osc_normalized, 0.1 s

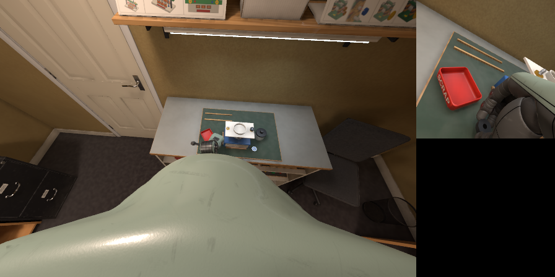R 496 -19 63, 0 0 -100, 91 -42 0, 17, tips 18 39 148, 31 74 150, 8 75 149, -13 51 67. Camera 94 3 915, 47 2 -88, 4 -100 0

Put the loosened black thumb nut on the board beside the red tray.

[0.001, 0.001, -0.048, 0.000, 0.000, -0.027, 0.97, 0.000, 0.000, 0.000, 0.000, 0.000, 0.000, 0.000, 0.000, 0.000, 0.000, 0.000, 0.000]
